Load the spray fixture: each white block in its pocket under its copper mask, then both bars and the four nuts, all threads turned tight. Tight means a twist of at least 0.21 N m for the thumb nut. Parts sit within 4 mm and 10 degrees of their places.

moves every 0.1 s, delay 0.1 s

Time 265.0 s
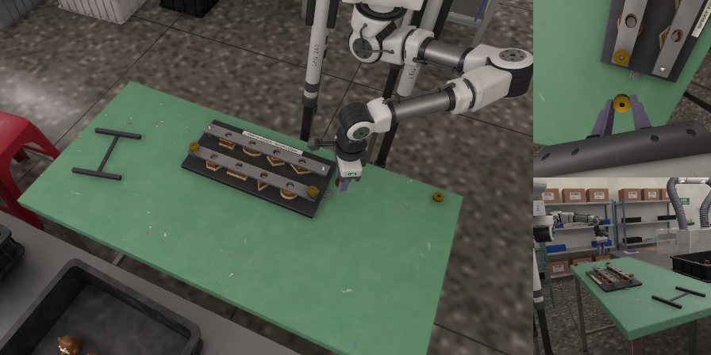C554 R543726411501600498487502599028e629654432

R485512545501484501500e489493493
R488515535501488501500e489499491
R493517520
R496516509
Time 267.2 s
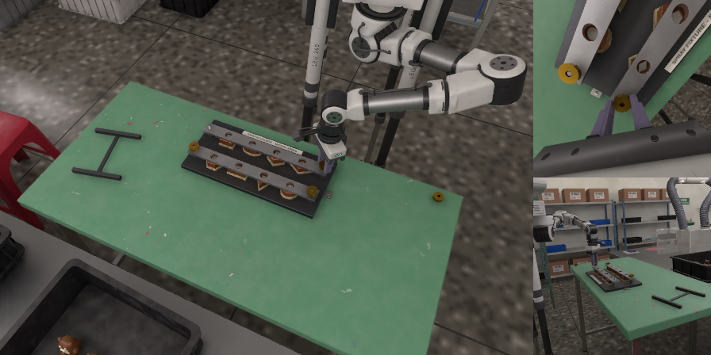C554 R537738429501600499467501594028e624656426

R500501500500541500500
R500501500500553501500e503507501
R500501500500554501500
R500501500500555501500e501505501
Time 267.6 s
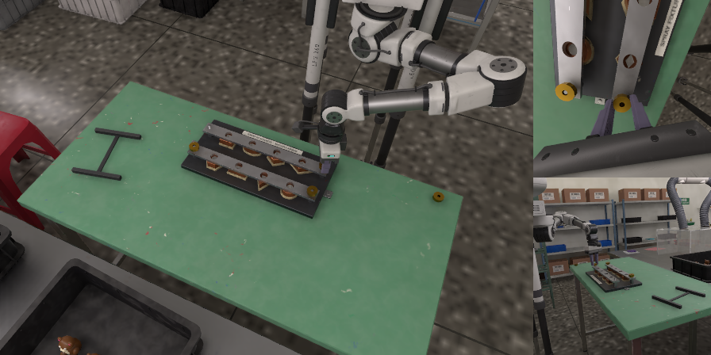C554 R537738429500600499520501598028e625658426

R500501501500555500500
R500501501500554500500
R500501501501554501500e501508500
R500501501501555501500
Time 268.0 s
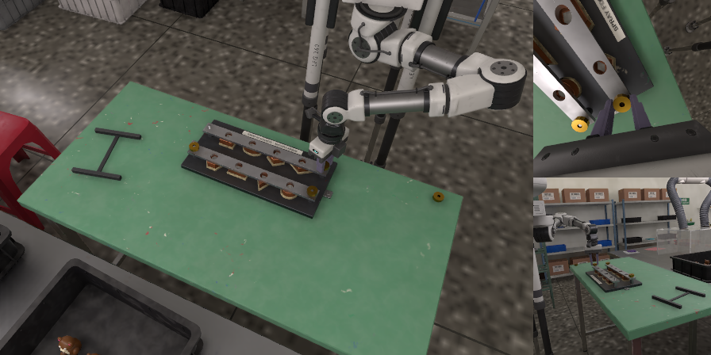C554 R537738429500600499581501558028e626660426

R500502501500555501500e502505501
R500502501500554500500
R500502501501554500500
R500502501501554501500e502506500
